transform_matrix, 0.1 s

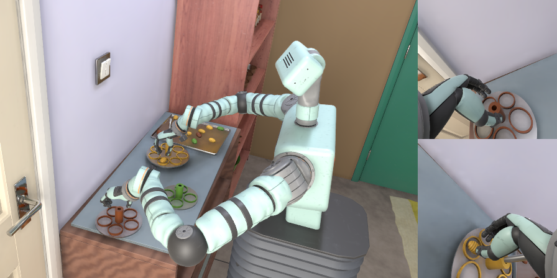R 541 -153 75, -1 0 -100, 100 -3 -1, 20, tips 13 23 105, 17 55 106, 3 55 106. L 551 209 86, 7 -36 -93, -98 -21 0, 45, tips 13 -10 104, 18 -68 106, 4 -68 105. Base. Camera 94 1142 948, 18 -85 -50, -95 -27 12
right matrix: 0.029 1.000 -0.007 0.541 1.000 -0.029 0.001 -0.153 0.000 -0.007 -1.000 0.075; gripper: 0.020; thumb: 0.013 0.023 0.105; index: 0.017 0.055 0.106; middle: 0.003 0.055 0.106
left matrix: 0.198 -0.977 0.075 0.551 -0.910 -0.212 -0.356 0.209 0.364 0.003 -0.932 0.086; gripper: 0.045; thumb: 0.013 -0.010 0.104; index: 0.018 -0.068 0.106; middle: 0.004 -0.068 0.105
base: 0.000 0.000 0.000

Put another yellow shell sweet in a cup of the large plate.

right matrix: 0.046 0.999 -0.007 0.534 0.999 -0.046 0.001 -0.154 0.000 -0.007 -1.000 0.075; gripper: 0.021; thumb: 0.013 0.021 0.105; index: 0.017 0.058 0.106; middle: 0.003 0.058 0.106
left index: 0.018 -0.069 0.105
